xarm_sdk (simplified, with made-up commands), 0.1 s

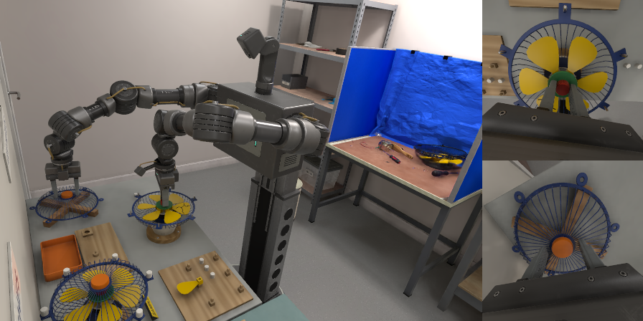R 676 -352 73, 0 0 -100, -95 30 0, 60. L 446 -26 142, 0 0 -100, -32 -95 0, 25. Base. Camera 927 823 768, -63 -65 -42, -75 66 11
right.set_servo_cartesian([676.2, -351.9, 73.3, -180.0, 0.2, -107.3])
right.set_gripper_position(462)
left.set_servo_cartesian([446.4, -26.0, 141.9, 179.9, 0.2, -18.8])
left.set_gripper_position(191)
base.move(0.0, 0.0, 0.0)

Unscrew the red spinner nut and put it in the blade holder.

right.set_servo_cartesian([676.2, -351.7, 73.5, -179.9, 0.2, -107.3])
left.set_servo_cartesian([446.7, -26.0, 143.6, 180.0, 0.2, 12.4])
left.set_gripper_position(0)
